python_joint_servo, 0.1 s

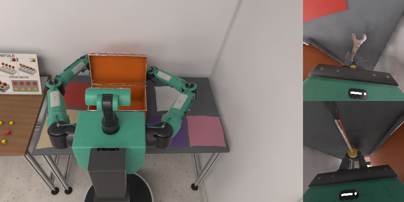R joints 84 34 -102 71 -42 51 -77, 708 -106 50, 0 73 -68, -100 -1 0, 27. L joints 79 21 -87 45 120 -82 87, 748 137 43, -21 -54 -82, 93 -37 0, 13. Torso joints 642. Base. Camera -514 -97 1329, 63 -9 -77, -4 -100 8
right.servo_j([1.464, 0.595, -1.787, 1.242, -0.730, 0.898, -1.340])
right.gripper.move(0.027)
left.servo_j([1.382, 0.372, -1.527, 0.779, 2.086, -1.432, 1.513])
left.gripper.move(0.013)
torso.move(0.642)
base.move(0.000, 0.000, 0.000)

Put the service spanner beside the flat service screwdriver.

right.servo_j([1.474, 0.628, -1.777, 1.246, -0.727, 0.931, -1.351])
right.gripper.move(0.000)
left.servo_j([1.395, 0.392, -1.515, 0.773, 2.086, -1.462, 1.501])
left.gripper.move(0.000)
